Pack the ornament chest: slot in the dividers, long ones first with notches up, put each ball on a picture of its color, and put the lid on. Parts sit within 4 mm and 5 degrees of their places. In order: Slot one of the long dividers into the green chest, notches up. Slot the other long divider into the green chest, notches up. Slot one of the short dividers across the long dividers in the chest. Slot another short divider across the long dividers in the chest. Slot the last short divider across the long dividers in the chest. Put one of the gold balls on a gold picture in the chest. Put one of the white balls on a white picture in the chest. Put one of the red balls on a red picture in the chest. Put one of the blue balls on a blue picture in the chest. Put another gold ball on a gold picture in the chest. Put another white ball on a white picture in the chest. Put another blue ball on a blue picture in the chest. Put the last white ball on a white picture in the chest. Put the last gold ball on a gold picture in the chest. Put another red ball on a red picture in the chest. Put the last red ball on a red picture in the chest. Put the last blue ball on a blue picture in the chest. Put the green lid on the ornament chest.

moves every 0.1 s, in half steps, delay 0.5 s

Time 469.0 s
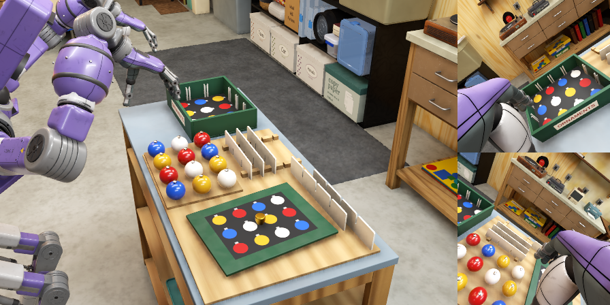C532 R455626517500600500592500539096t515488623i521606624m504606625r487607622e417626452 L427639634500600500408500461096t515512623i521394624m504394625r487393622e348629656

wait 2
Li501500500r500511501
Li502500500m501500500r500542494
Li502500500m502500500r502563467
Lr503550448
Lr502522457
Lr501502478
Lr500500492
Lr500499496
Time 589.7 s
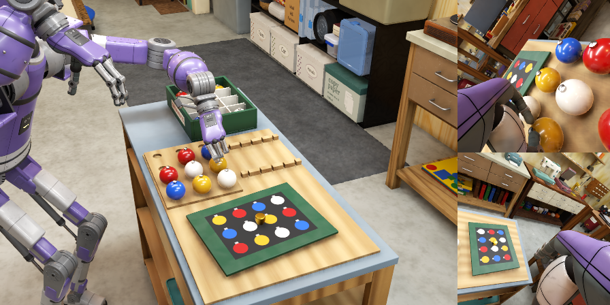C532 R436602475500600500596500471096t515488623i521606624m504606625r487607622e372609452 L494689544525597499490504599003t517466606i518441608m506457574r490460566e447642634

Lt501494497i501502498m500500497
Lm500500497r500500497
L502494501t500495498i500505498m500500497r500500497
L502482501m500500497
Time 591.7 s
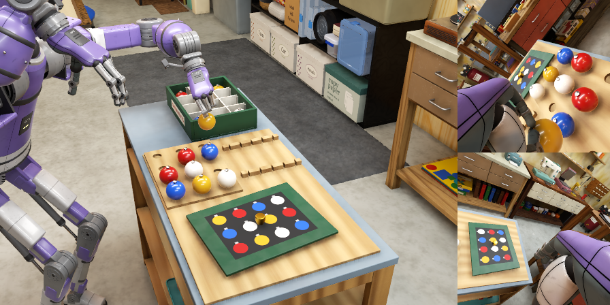C532 R437602474500600500596500471096t515488623i521606624m504606625r487607622e372609452 L484668579525597501480504598001t518465606i519444608m507456563r490457556e430632668

L469502603500492500500
L470500601502492501500
L470500601501492503500
L472500595501492503500
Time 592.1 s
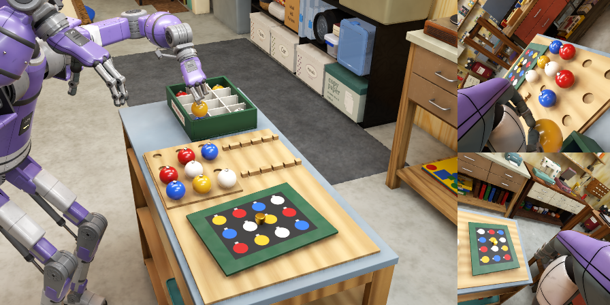C532 R436602474500600500596500471096t515488623i521606624m504606625r487607622e372609452 L477668603524597502474504596001t518465606i519444608m507456563r490457556e413628682

L475506585501494503500
L481512568502494501500
L488518548500496500500
L493522528
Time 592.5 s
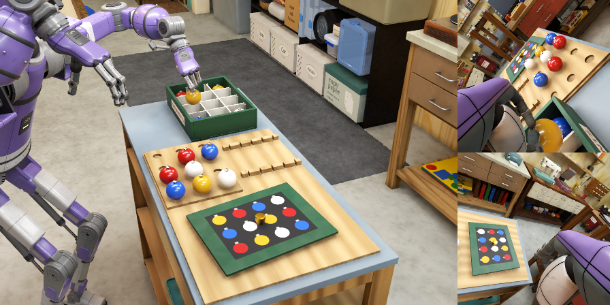C532 R436602474500600500596500471096t515488623i521606624m504606625r487607622e372609452 L471669622524597504469504595001t518465606i519444608m507456563r490458556e394624690

L497516512
hold
hold
L498500499
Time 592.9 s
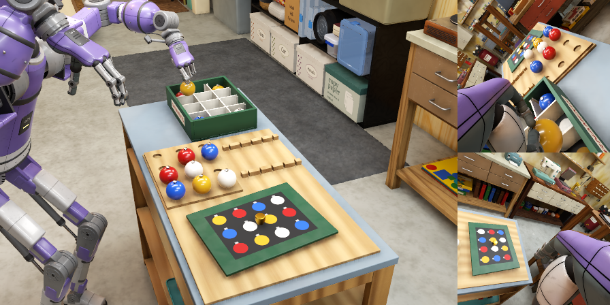C532 R436602474500600500596500471096t515488623i521606624m504606625r487607622e372609452 L466671640523597505464504593001t518465606i519444608m507456563r490458556e383622693

L498504499
L498526499500498504500
L498550499499500506500
L498560499498500503500
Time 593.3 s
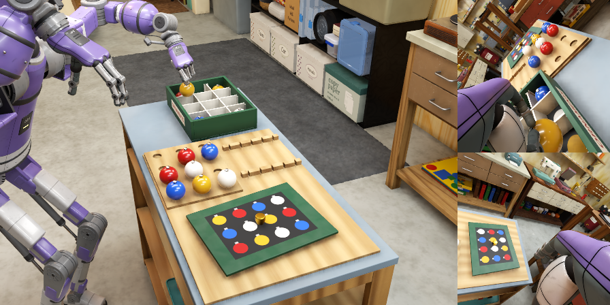C532 R436602474500600500596500471096t515488623i521606624m504606625r487607622e372609452 L465673641523597505464504593001t518465606i519444608m507456563r490457556e382621693

L498558499
L498546499t500495498i501506497m500499499r500499500
L500534500
L500522500
L500514500
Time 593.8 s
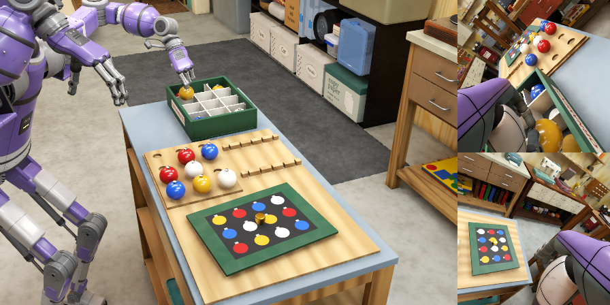C532 R436602474500600500596500471096t515488623i521606624m504606625r487607622e372609452 L465680641520598504464503593001t518465606i519444608m507456563r490457556e383622693

L500506500
hold
hold
hold
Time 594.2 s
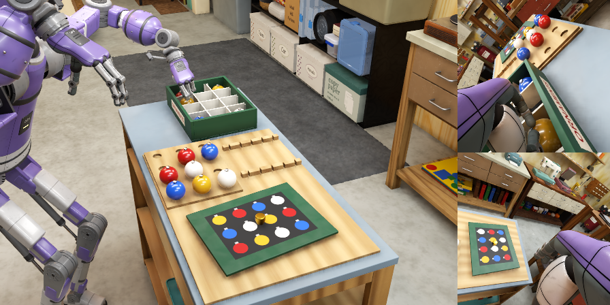C532 R436602474500600500596500471096t515488623i521606624m504606625r487607622e372609452 L465689641520598504464504593001t517466606i519444608m507455562r490457556e385622692

L500500500500502500500t500497499i500503499
Lt501500500i500501500
L502498501500504500500t500501500i500499500
L502498501502504501500t500502500i500498500
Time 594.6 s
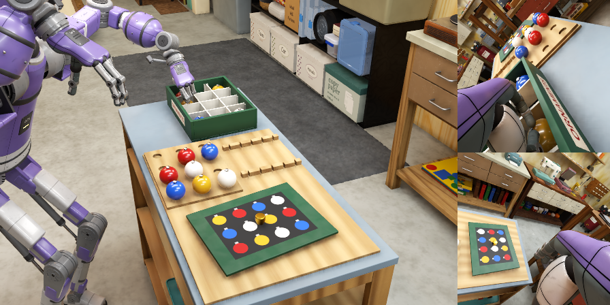C532 R436602474500600500596500471096t515488623i521606624m504606625r487607622e372609452 L465690641520598504464504593001t517466606i519444608m507455562r490457556e385622692

Lt500503500i500497500
Lt500502500i499495500m500501505r500502504
Lt500501500m500502507r500501505
Lt500499500m500502507r500501505
L500494500m500500506r500501505
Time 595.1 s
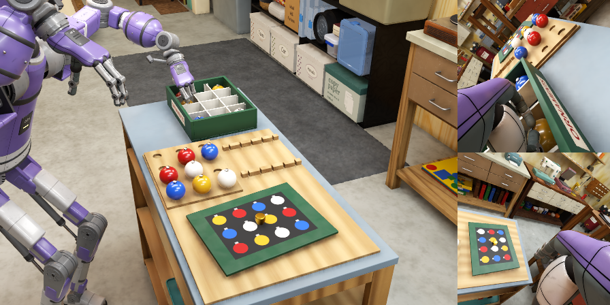C532 R436602474500600500596500471096t515488623i521606624m504606625r487607622e372609452 L465690641520598503466504594002t517466606i519444608m507455562r490457556e386622692

L500474500m500500505r500501505
L500452496m500500502r500501504e489506503
L503440467500502500500m500500502e505504499
L506440436e525506496
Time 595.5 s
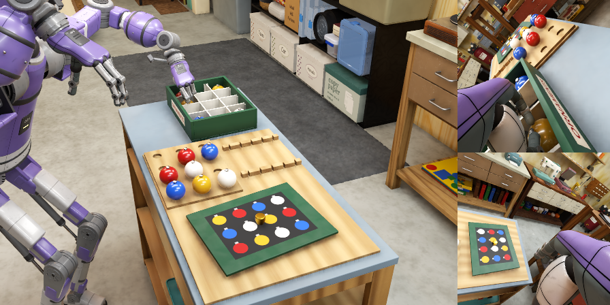C532 R436602474500600500596500471096t515488623i521606624m504606625r487607622e372609452 L465689641520598504466503594006t517469606i518439608m507456568r490458560e386622692

L509464407500504500500
L512482391498506499500
L511500388498508499500
L510500385499508497500
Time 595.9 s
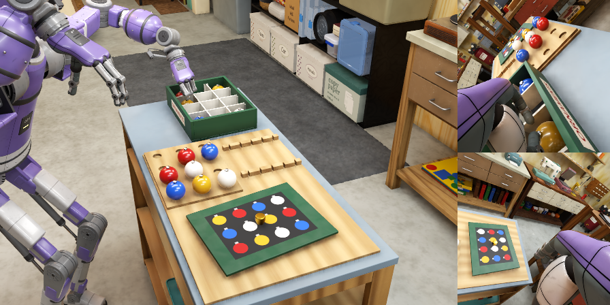C532 R436602474500600500596500471096t515488623i521606624m504606625r487607622e372609452 L465683640520598504466503594005t517468606i518438608m507457573r490459565e385623692

L510500385499508497500
L511500383499508497500
L512500386501508498500
L511500388501508498500e587520435
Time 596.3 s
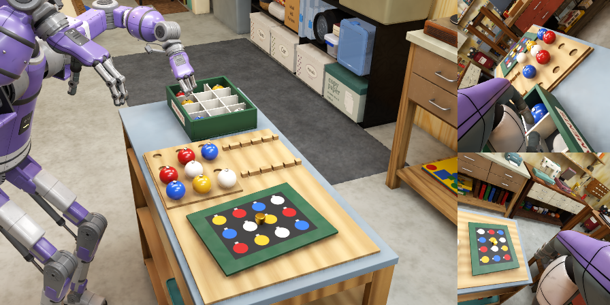C532 R436602474500600500596500471096t515488623i521606624m504606625r487607622e372609452 L467676620520598503470503595005t517468606i518438608m507457574r490459566e398626689

L510500385499508497500e586516426
L510500385499508497500e580514420
L511500388499508497500e572510417
L512498386499508497500
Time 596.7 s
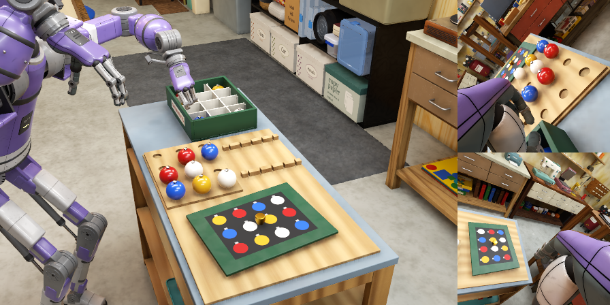C532 R436602474500600500596500471096t515488623i521606624m504606625r487607622e372609452 L469676596522598502475504597005t517468606i518438608m507457574r490459566e417631679

L511500388499506497500
L509502394498506499500
L509504407498508499500
L508508421499508497500
